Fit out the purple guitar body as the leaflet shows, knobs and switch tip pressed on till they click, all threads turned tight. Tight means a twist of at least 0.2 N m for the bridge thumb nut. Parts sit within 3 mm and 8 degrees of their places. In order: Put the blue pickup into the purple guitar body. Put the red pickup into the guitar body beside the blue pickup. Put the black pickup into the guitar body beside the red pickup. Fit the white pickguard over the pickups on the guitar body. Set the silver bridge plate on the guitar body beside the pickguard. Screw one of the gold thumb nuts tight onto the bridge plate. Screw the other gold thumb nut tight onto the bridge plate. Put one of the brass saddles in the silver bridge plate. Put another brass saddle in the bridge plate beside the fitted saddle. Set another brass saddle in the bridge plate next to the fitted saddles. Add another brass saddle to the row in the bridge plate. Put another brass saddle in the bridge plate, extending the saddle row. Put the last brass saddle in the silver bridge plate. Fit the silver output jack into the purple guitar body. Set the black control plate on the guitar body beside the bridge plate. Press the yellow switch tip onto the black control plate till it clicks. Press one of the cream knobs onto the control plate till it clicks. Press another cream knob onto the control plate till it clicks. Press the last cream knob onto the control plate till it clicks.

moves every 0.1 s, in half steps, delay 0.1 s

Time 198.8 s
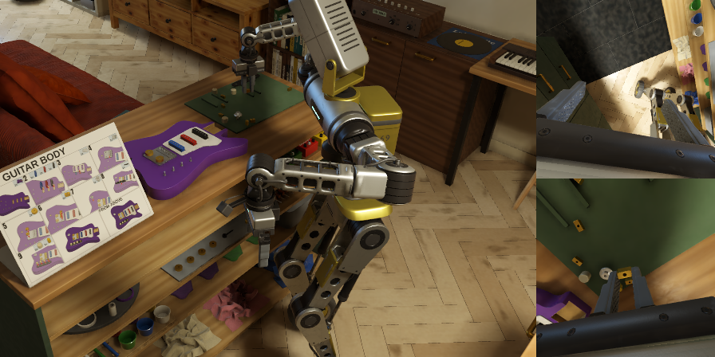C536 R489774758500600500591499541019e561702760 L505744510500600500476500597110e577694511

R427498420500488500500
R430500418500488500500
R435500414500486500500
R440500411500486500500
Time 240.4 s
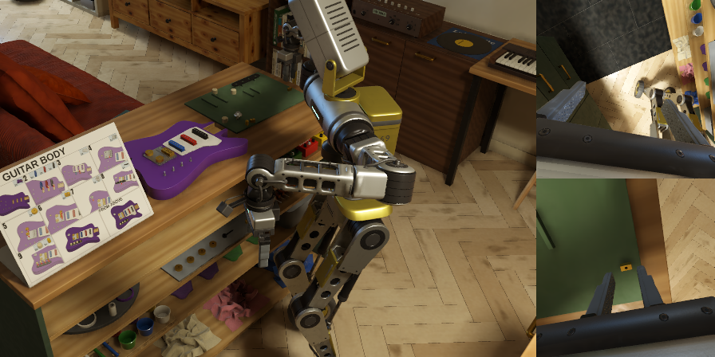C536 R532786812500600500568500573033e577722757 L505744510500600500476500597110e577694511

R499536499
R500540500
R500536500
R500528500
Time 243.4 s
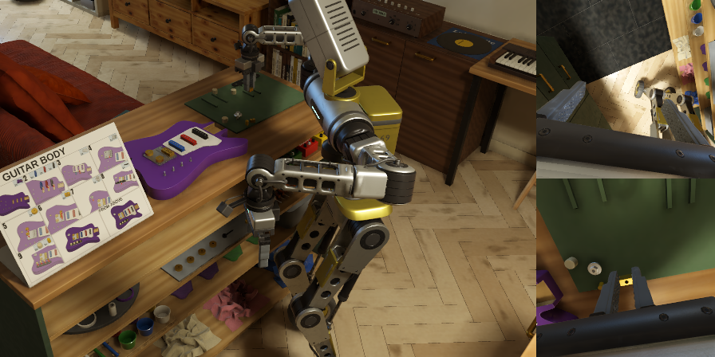C536 R491773762500600501567499574019e564718761 L505744510500600500476500597110e577694511

R434500419
R433500418
R433500418499498501500
R434500419
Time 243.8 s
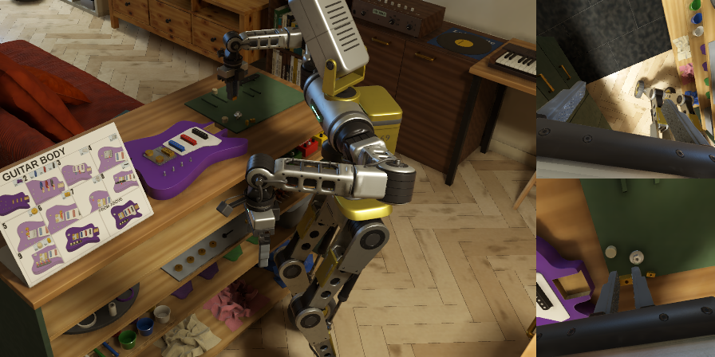C536 R476773743500600500567500574019e548719763 L505744510500600500476500597110e577694511

R436500418
R434500419500500500500
R434500419
R434502419
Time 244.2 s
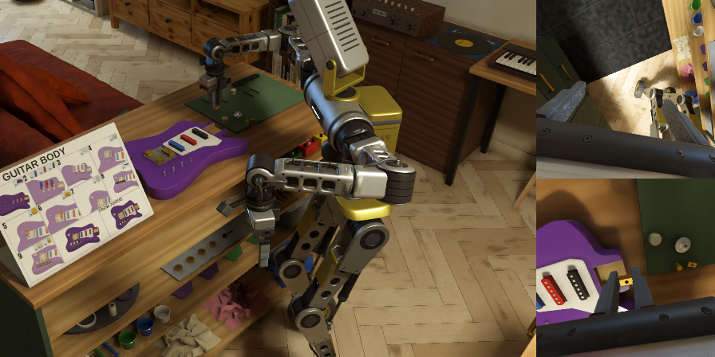C536 R461773725500600500566500575019e527720761 L505744510500600500476500597110e577694511

R434504419500498500500
R434506419
R434510419e419504450
R434512419e423502443
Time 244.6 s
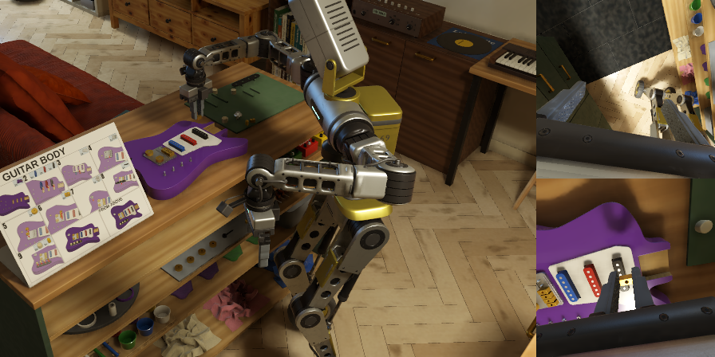C536 R447775707501600500566499575019e507722752 L505744510500600500476500597110e577694511

R434514419e424502434
R436518421
R435518423499498501500
R441520429
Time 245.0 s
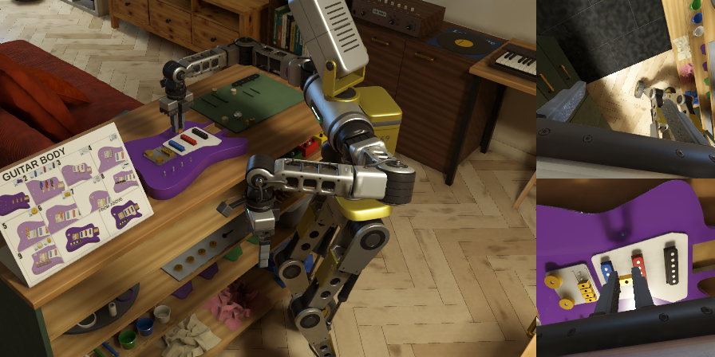C536 R433778689501600500565499576019e490723737 L505744510500600500476500597110e577694511

R449518435
R460514450
R472510466
R485504484
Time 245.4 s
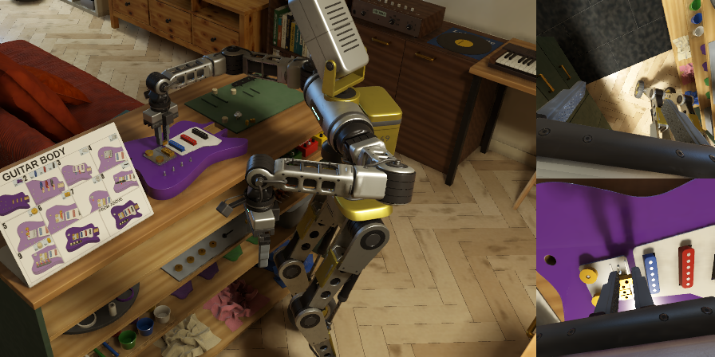C536 R422782676501600500565500576019e480725722 L505744510500600500476500597110e577694511

hold
hold
hold
R500504500
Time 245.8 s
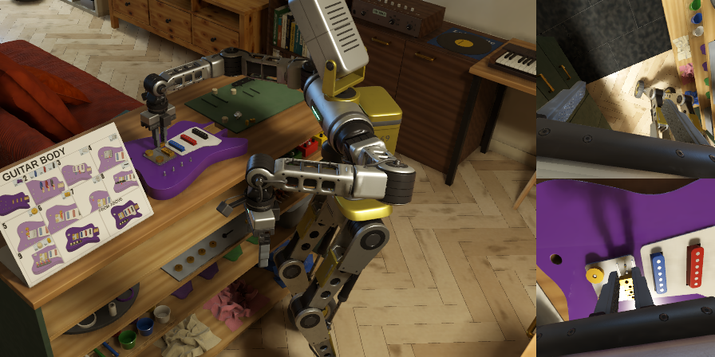C536 R421782675500600500565500576019e478725719 L505744510500600500476500597110e577694511

R499506501500498500500
R499510501
R500512500
R501514499
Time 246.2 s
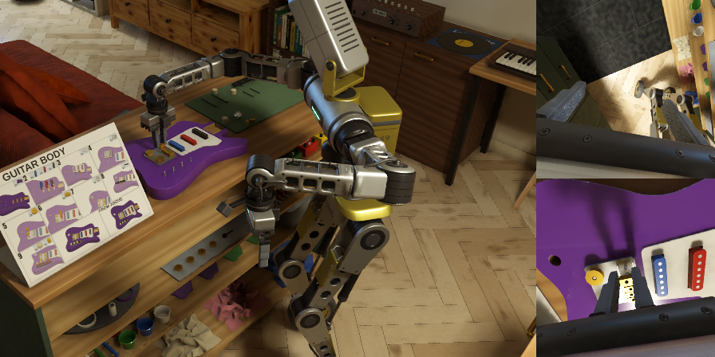C536 R421784675500600499564500577019e478726719 L505744510500600500476500597110e577694511

R500512500
R500510500
R500510500
R500506500
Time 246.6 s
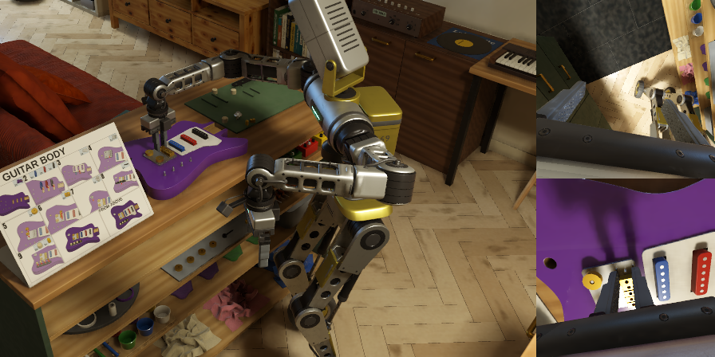C536 R421786675500600500564500577019e478727719 L505744510500600500476500597110e577694511

R500502500
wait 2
R500502500500500500510
R500502500500500500508
hold
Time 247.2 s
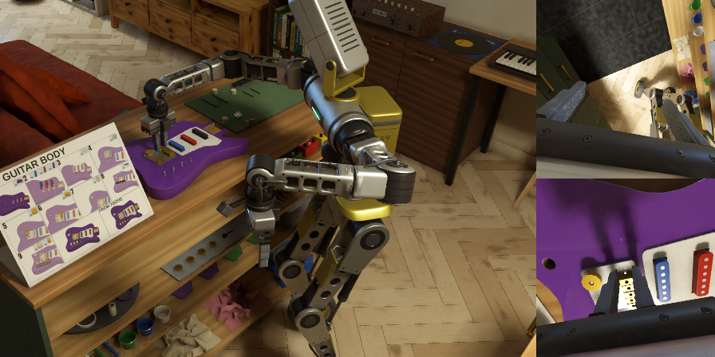C536 R421787675500600500564500577029e478727719 L505744510500600500476500597110e577694511

hold
hold
hold
R500484500
R501466501
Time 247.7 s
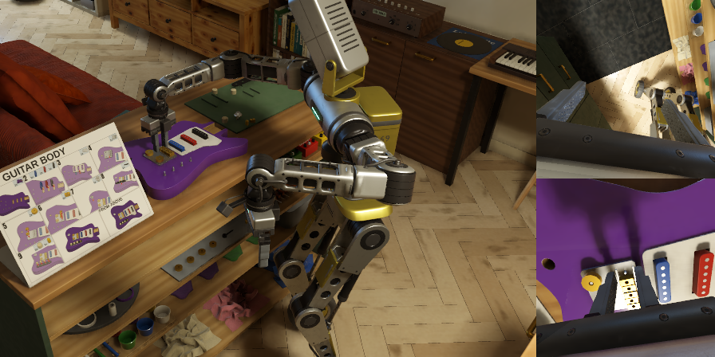C536 R421787675501600500564500577027e478727719 L505744510500600500476500597110e577694511

R512454510500502500500
R527452524500504500500
R547462546500508500500
R564478561500510500500
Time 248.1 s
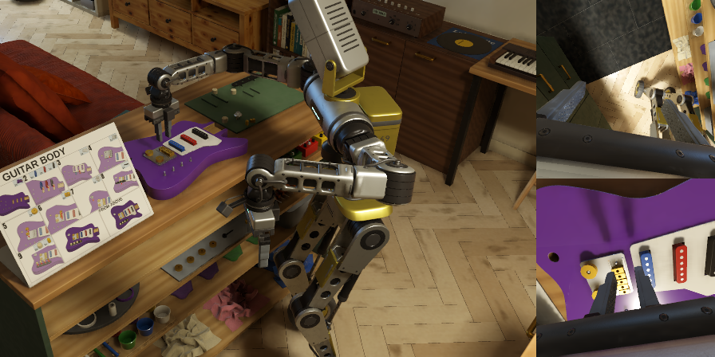C536 R425777679500600499566500575027e480724723 L505744510500600500476500597110e577694511

R573486568500510500500
R575490570501510499500
R575496570500512497500
R575500570499512499497
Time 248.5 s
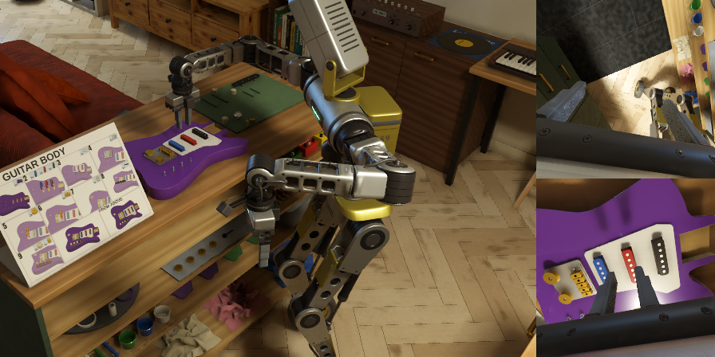C536 R441774694500600500572500570027e493722741 L505744510500600500476500597110e577694511

R575504570500510500500
R570506571501510499500
R562510576500512497500
R554516583499512499500
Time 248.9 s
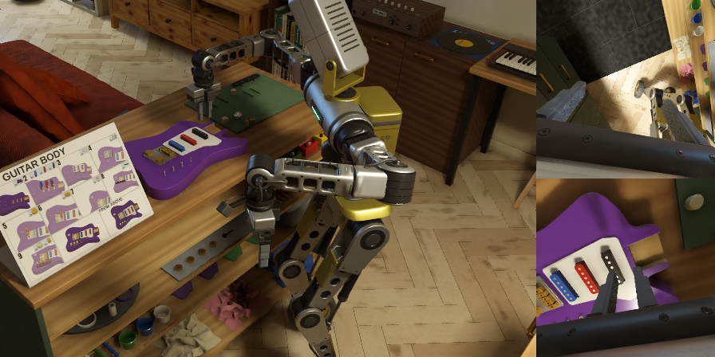C536 R457775710500600500577500563024e511722754 L505744510500600500476500597110e577694511

R547520587500510500500
R544522587501510499500
R554522580501512499500
R566522570500512500500
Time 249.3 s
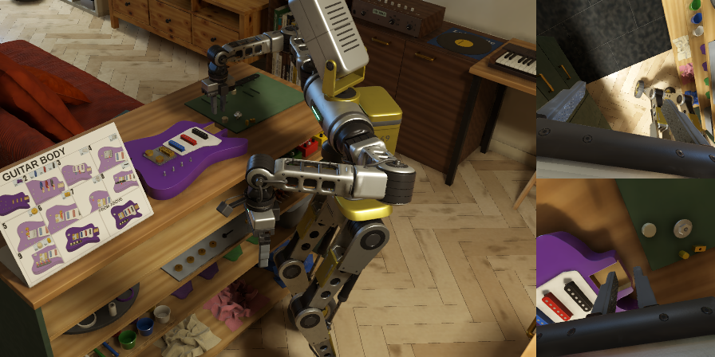C536 R467779729500600500583500556024e529720761 L505744510500600500476500597110e577694511

R580520555500510500500e594492508
R586518543500510500500
R582516536500510500500
R574516533501508499500
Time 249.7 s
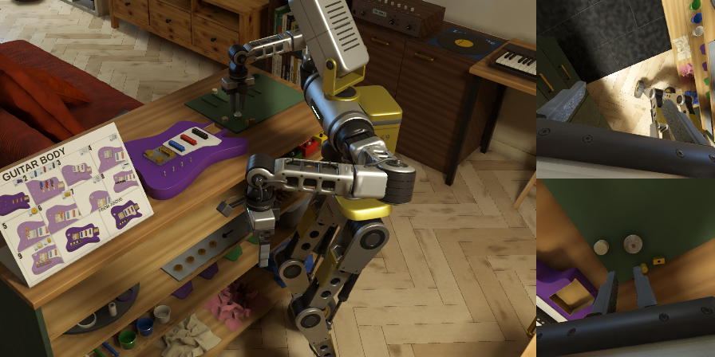C536 R485783741499600500587501549024e550718763 L505744510500600500476500597110e577694511

R554512524501508499500
R537508517e537498490
R519504509500502500500
hold
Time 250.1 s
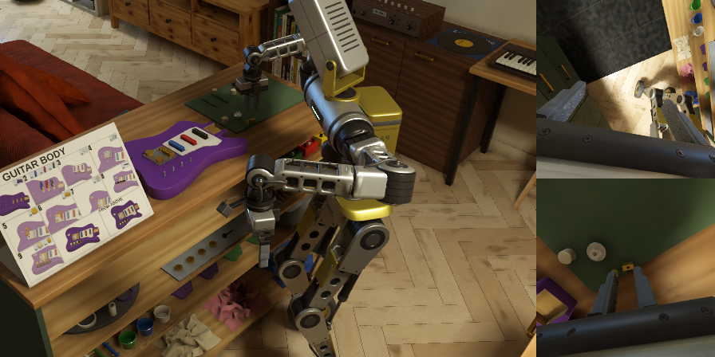C536 R496786746500600500589500545024e564715761 L505744510500600500476500597110e577694511

hold
hold
hold
hold
R500516500
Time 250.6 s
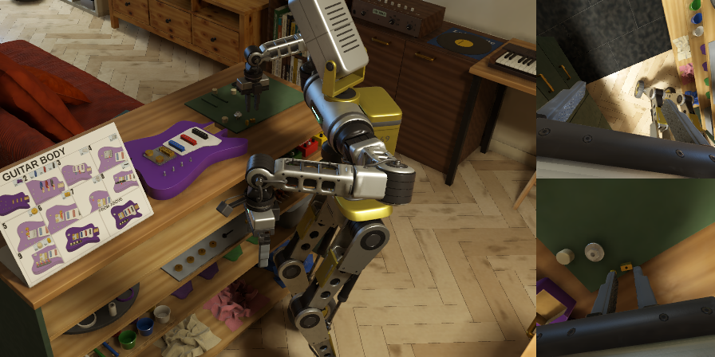C536 R496786746500600500589500545024e565716761 L505744510500600500476500597110e577694511

R500532500
R501538501
R500536500
R500532500
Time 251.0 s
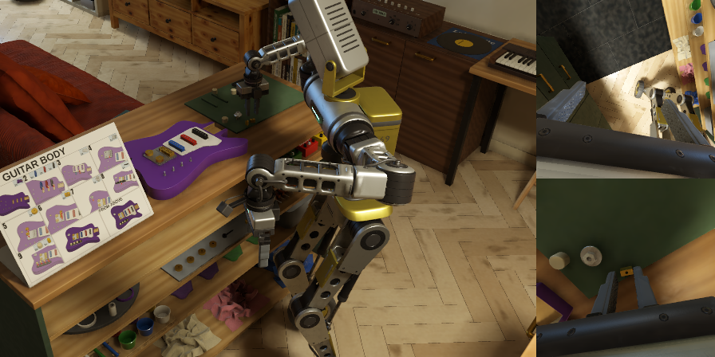C536 R496791746500600500589500545024e564715761 L505744510500600500476500597110e577694511

R501526499
R500514500
R500504500
hold
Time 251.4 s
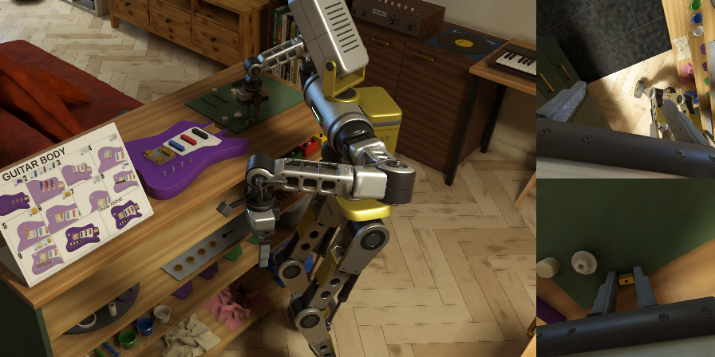C536 R496797746500600500589500545024e561715762 L505744510500600500476500597110e577694511

R500500500500500500476
hold
hold
hold
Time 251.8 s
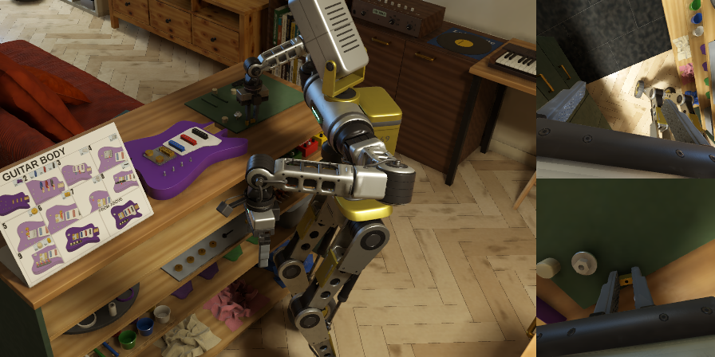C536 R496797746500600500589500545019e561715762 L505744510500600500476500597110e577694511

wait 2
R500484500
R499464499e514504498
R492448497500498500500e510506499
R478444491e491504502
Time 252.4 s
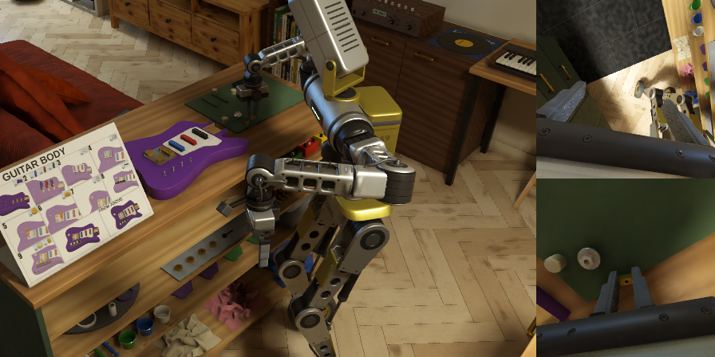C536 R496792745500600500589500545019e563716761 L505744510500600500476500597110e577694511

R450454478499494499500e451508509
R424466467499490499500
R408472462500490500500
R410474458501490501500
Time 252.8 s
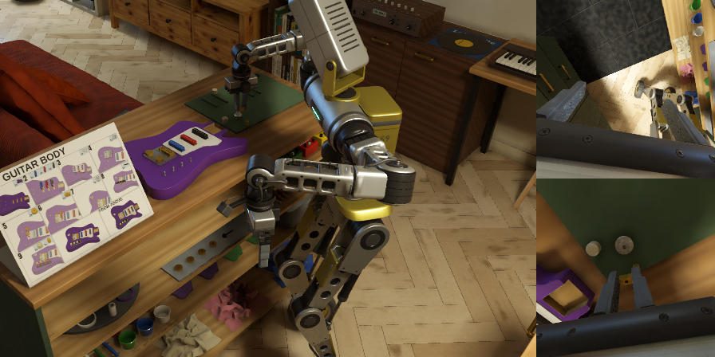C536 R483782740500600500587500550019e554717763 L505744510500600500476500597110e577694511

R416476447501488501500
R425476436500488500500
R440478422500488500500
R450482413499488501500
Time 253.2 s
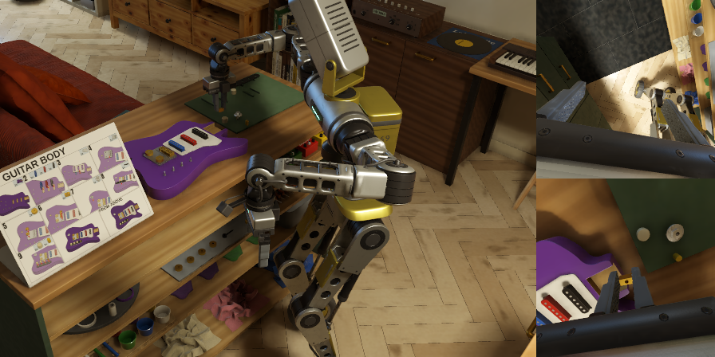C536 R466777727501600500582499557019e531720762 L505744510500600500476500597110e577694511

R449488411499490501500
R442492415500490500500e408504462
R433500423501488501500e407500452
R427508429501488501500
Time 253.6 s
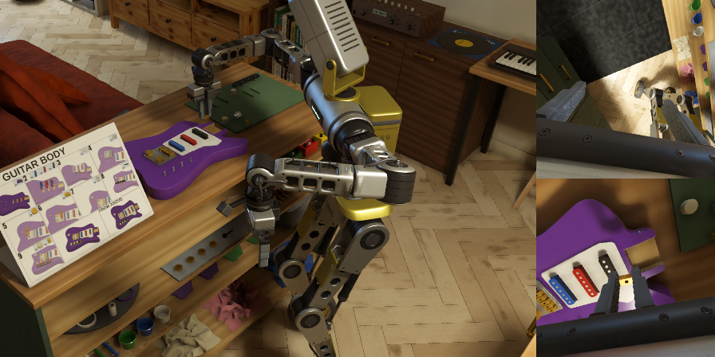C536 R453774708500600500577500564019e512722755 L505744510500600500476500597110e577694511

R424514431499490501500
R424516431499490501500
R424518431501488501500
R424520434501488501500
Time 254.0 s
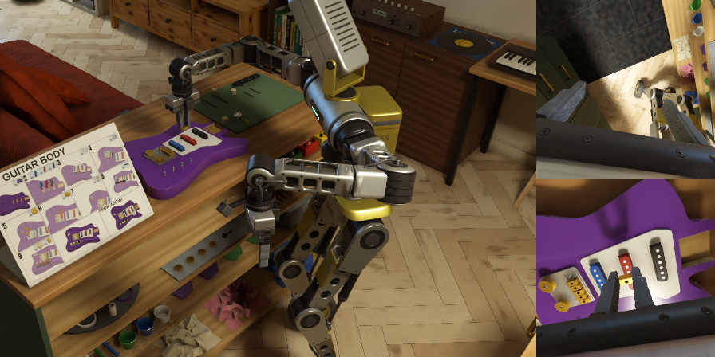C536 R437777693500600500571500570019e494723741 L505744510500600500476500597110e577694511

R430520442499490501500
R439520448499492501500
R452516460500492503500
R469510472
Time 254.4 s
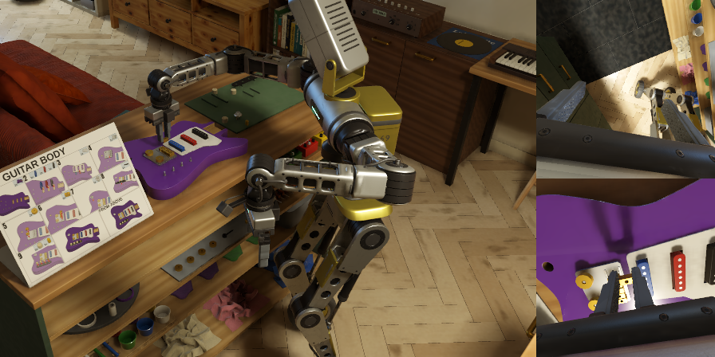C536 R422781680500600500566500575019e481725724 L505744510500600500476500597110e577694511

R484504488500498500500
hold
hold
hold
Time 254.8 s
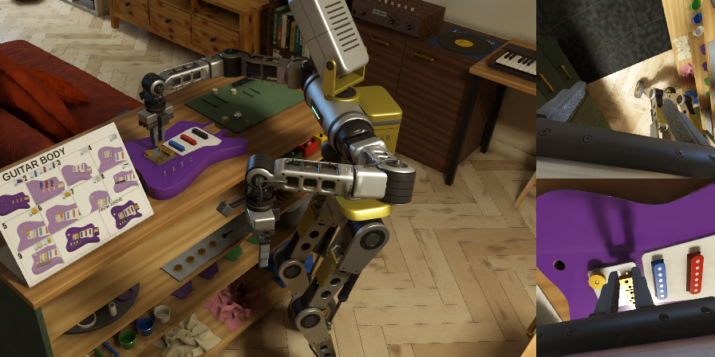C536 R419782677500600500564500577019e478726718 L505744510500600500476500597110e577694511

hold
R500504500
R500508500
R500510500
R500512500
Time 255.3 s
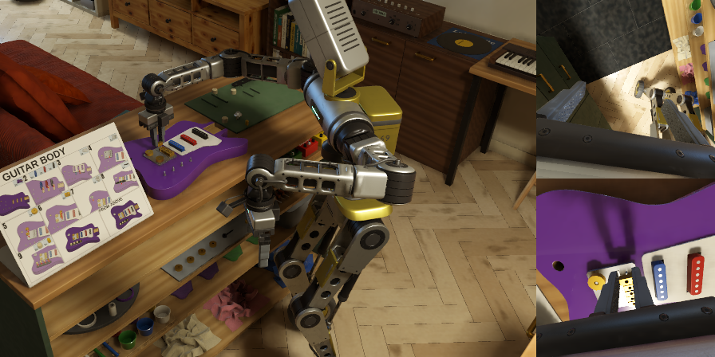C536 R419783677500600500564500577019e478726719 L505744510500600500476500597110e577694511

R500512500
R500512500
R500512500
R500510500
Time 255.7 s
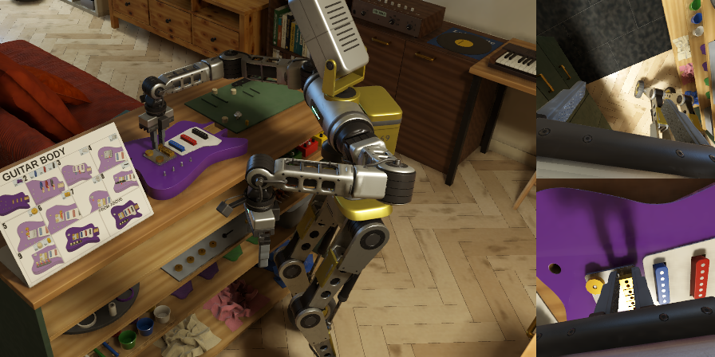C536 R419786677500600500564500577019e478727718 L505744510500600500476500597110e577694511

R500506500
hold
hold
R500504500500498500510
R500504500500498500508
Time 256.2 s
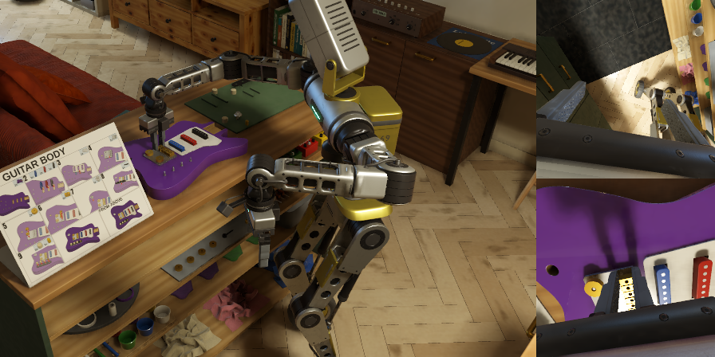C536 R419787677500600500564500577019e478728718 L505744510500600500476500597110e577694511

R500502500
hold
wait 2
R500484500
R501466501499502501500
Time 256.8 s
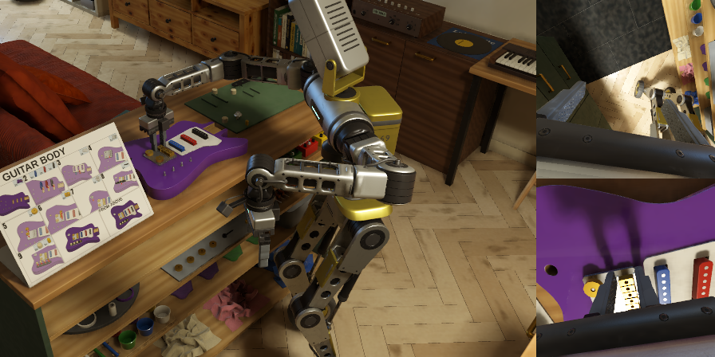C536 R419787677500600500564500577027e478728718 L505744510500600500476500597110e577694511

R509454510500508500500
R522452524500514500500
R535464541500522500500
R549478553500530500500
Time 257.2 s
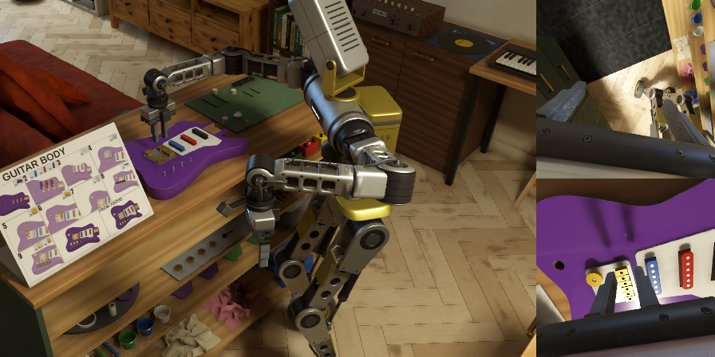C536 R421778680499600500568501573027e480724722 L505744510500600500476500597110e577694511

R554486559499534499500
R555488561499536499500e549488566
R557492562501536499500
R555496561501536499500
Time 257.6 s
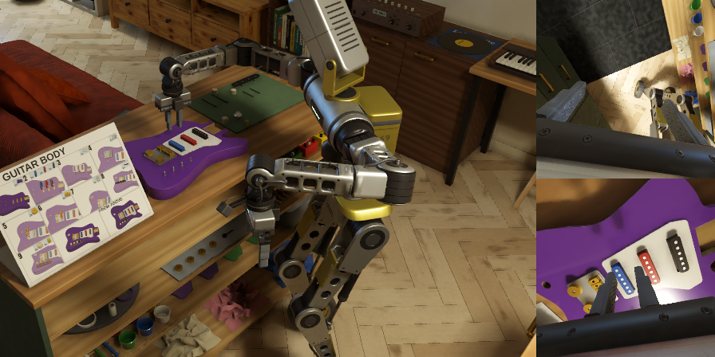C536 R433774692499600500584501554027e490723737 L505744510500600500476500597110e577694511

R554498562499534499500
R554500562499534499500
R555502561501536499500
R555502561501536499500
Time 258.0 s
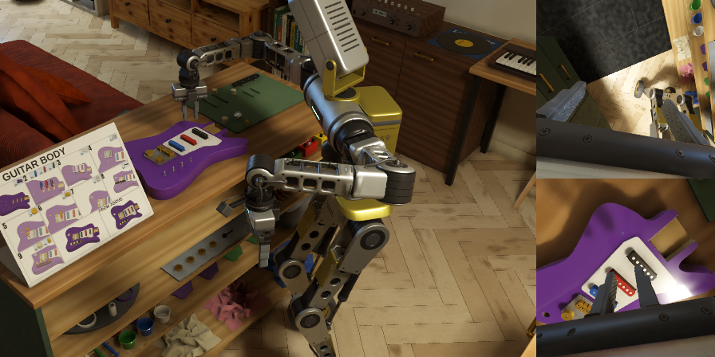C536 R445773706499600500596501530027e503722749 L505744510500600500476500597110e577694511

R554504562500534500500
R554506562499534499500
R554508562499536499500
R554508562500536500500
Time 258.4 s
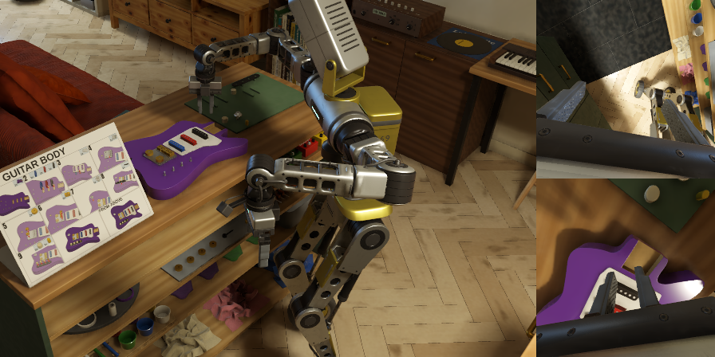C536 R457774720499600500600501503027e518721758 L505744510500600500476500597110e577694511

R555510561501534499500
R555512561501534499500
R555516561500534500500
R554516559499534499500e572496507
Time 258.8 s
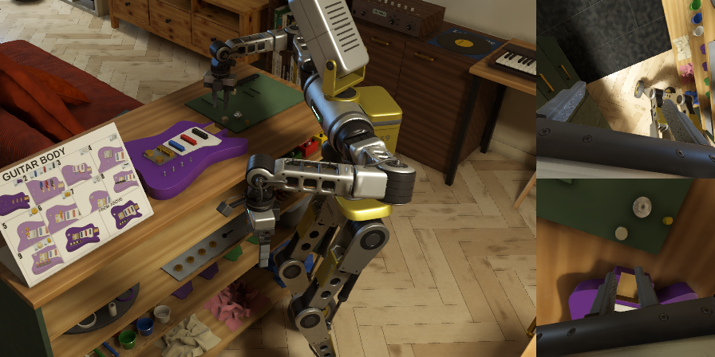C536 R469777733500600500597500476027e535719762 L505744510500600500476500597110e577694511

R549516553499532499500
R542514549500528500500
R534510537501522499500
R523508525501514499500
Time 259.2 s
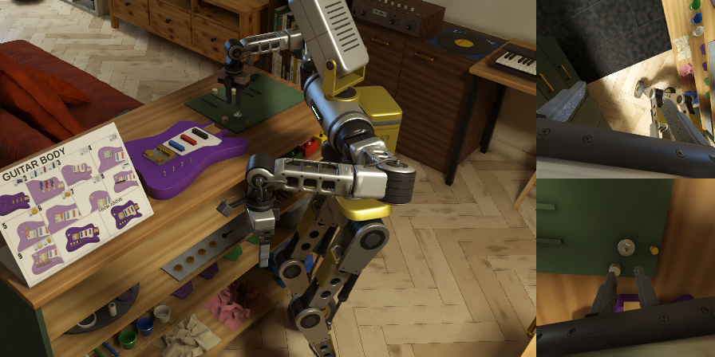C536 R480780745500600500588500453027e550718763 L505744510500600500476500597110e577694511

R511504512500506500500
R504500504500502500500
R500500500
hold
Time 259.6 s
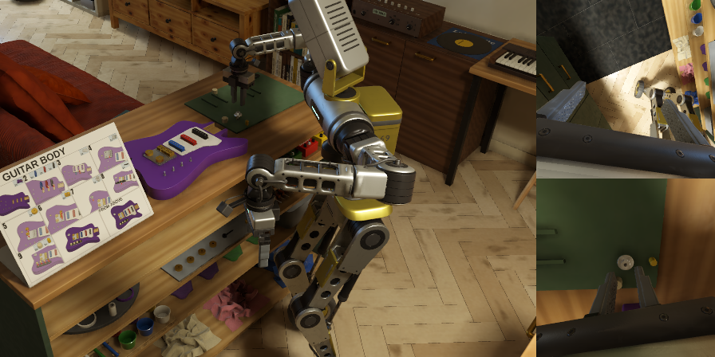C536 R483781749500600500585500447027e553717763 L505744510500600500476500597110e577694511

hold
hold
R500512500
R500526500
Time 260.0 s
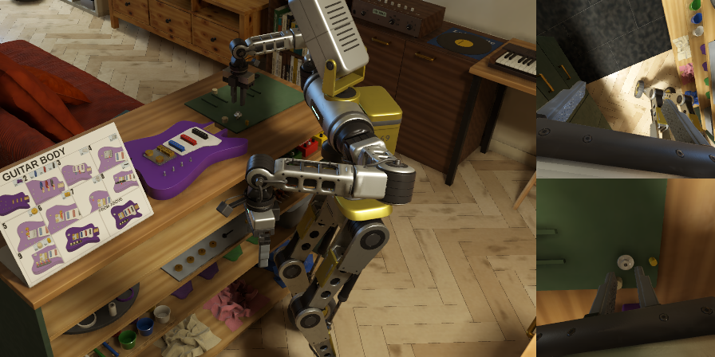C536 R483781749500600500585500447027e553717763 L505744510500600500476500597110e577694511

R500538500
R500542500
R500536500
R500526500
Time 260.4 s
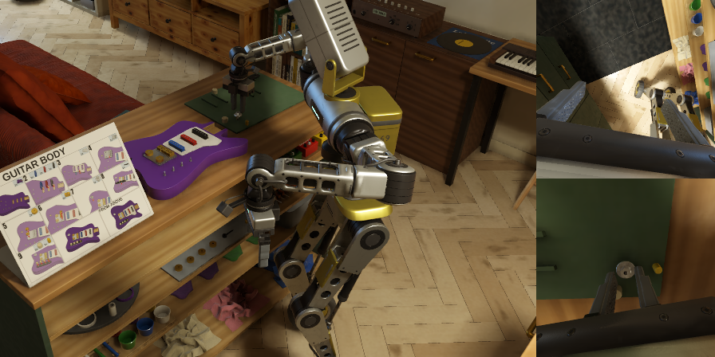C536 R483790749500600500585500447027e552717763 L505744510500600500476500597110e577694511

R500514500
hold
hold
R501500501500500500473
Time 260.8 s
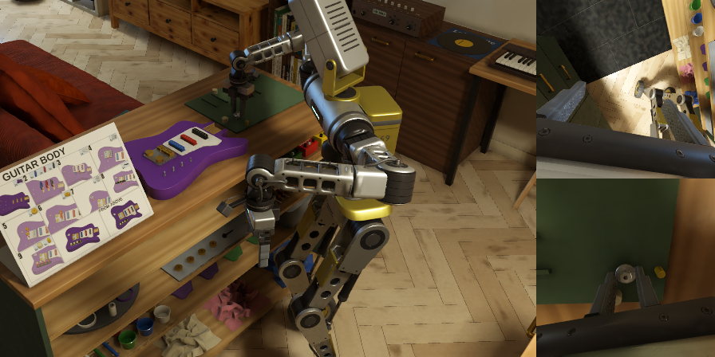C536 R483792749500600500585500447027e550717763 L505744510500600500476500597110e577694511

hold
hold
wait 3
R500484500e508506500
R499464499
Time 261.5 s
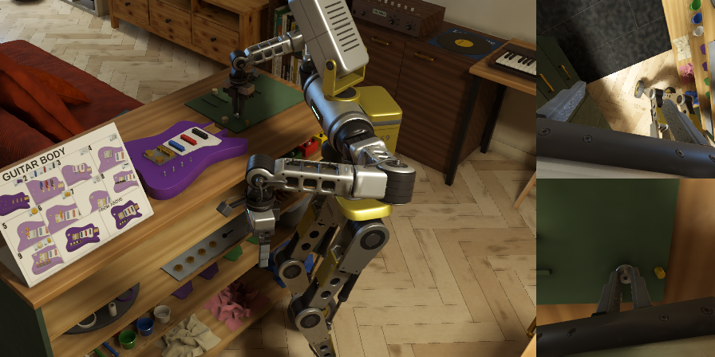C536 R483792749500600500585500447015e551717763 L505744510500600500476500597110e577694511

R493446501
R483434505500504500500
R460430510500508500500
R440432514500510500500
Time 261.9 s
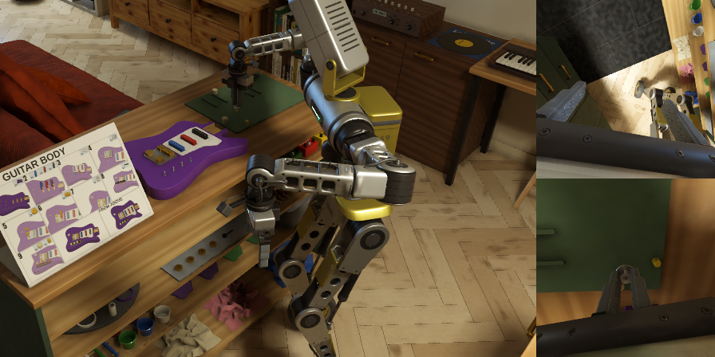C536 R481781749500600500584500446015e552717763 L505744510500600500476500597110e577694511

R433436518500512500500
R438442516500512500500
R453456513500510500500
R467470508501506501500
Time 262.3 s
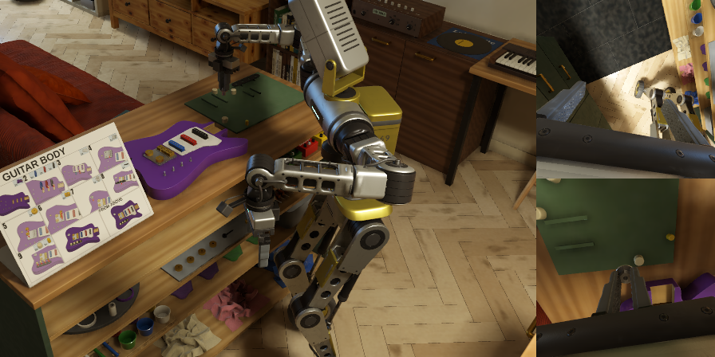C536 R468767753500600499579499439015e539718763 L505744510500600500476500597110e577694511

R483486505
hold
hold
hold
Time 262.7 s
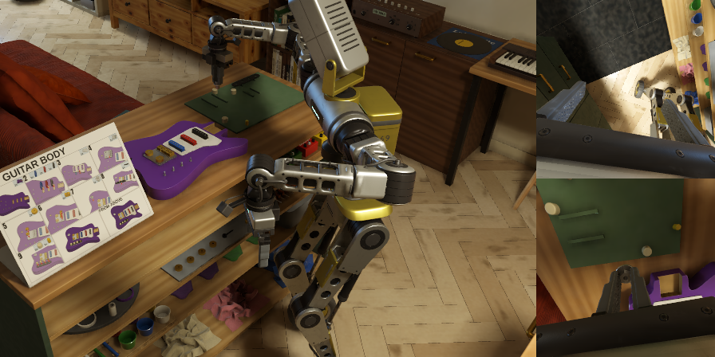C536 R463763754500600500578500437015e534719762 L505744510500600500476500597110e577694511

B500500503
B500500513
B500500526
R499498499 L501500499 B500500538
B500500549
